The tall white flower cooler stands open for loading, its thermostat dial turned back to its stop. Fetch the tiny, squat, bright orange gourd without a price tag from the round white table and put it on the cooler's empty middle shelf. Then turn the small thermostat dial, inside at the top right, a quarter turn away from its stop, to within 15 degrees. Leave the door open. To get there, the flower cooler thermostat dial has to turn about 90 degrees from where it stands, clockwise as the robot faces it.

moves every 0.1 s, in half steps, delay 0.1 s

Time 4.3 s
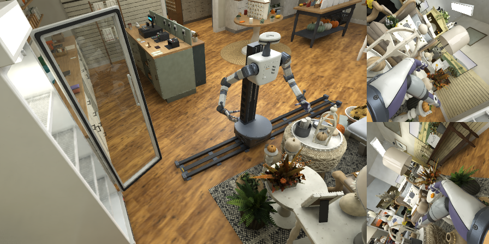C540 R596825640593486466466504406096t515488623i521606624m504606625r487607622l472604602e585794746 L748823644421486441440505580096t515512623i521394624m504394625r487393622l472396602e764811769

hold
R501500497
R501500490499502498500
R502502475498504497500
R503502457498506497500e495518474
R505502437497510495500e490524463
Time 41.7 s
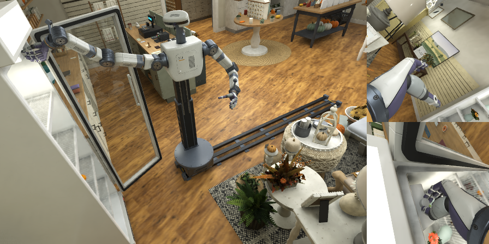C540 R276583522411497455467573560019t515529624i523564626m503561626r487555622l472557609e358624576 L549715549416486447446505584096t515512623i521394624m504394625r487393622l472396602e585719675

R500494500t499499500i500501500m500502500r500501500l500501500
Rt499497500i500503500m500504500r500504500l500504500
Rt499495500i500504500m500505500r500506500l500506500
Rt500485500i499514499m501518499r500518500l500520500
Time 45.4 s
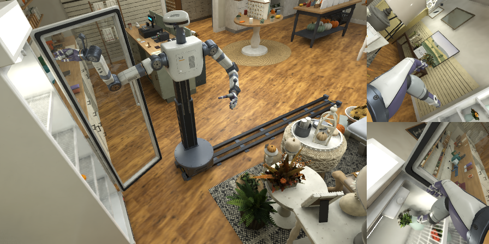C540 R305597536412500453453503588075t516501624i521592626m504592625r487592621l472594608e353669576 L549715549416486447446505584096t515512623i521394624m504394625r487393622l472396602e585719675

hold
hold
hold
hold
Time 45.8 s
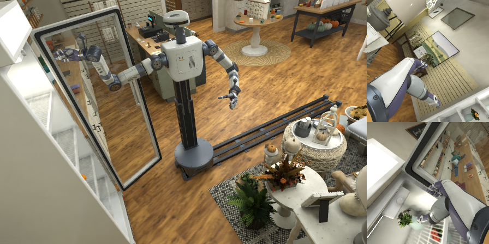C540 R305597536412500453453503588075t516501624i521592626m504592625r487592621l472594608e353669576 L549715549416486447446505584096t515512623i521394624m504394625r487393622l472396602e585719675

done
